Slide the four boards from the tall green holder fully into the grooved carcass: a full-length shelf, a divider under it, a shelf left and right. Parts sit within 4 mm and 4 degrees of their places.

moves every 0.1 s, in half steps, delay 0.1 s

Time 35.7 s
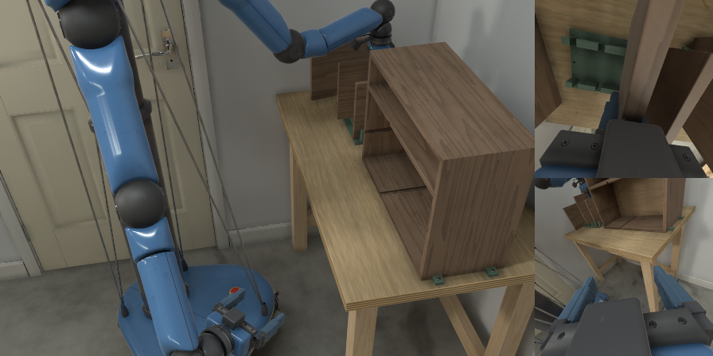C539 R485743442556526578580509440094e429680456 L578731659500600500515500401019e506682625

L500488500
hold
hold
hold
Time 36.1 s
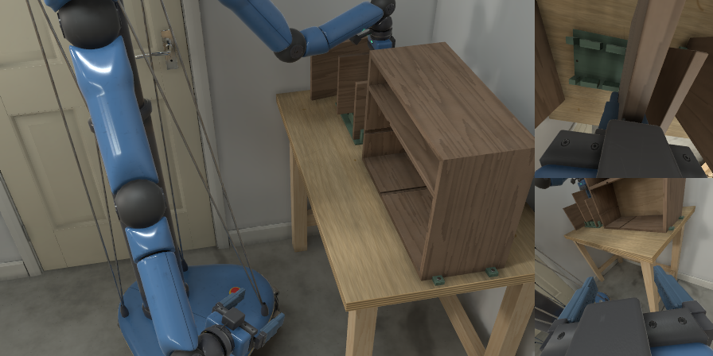C539 R485743442556526578580509440094e429680456 L578727659500600500515500401019e506681625

hold
L498494498
L498492498
hold
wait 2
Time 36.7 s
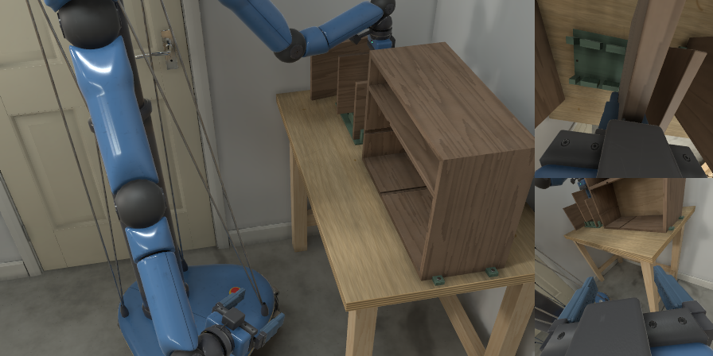C539 R485743442556526578580509440094e429680456 L578727659500600500515500401019e506681625

L492480499505496495500
L482466499512494490500
L470466493519490484500
L463472486523488482500
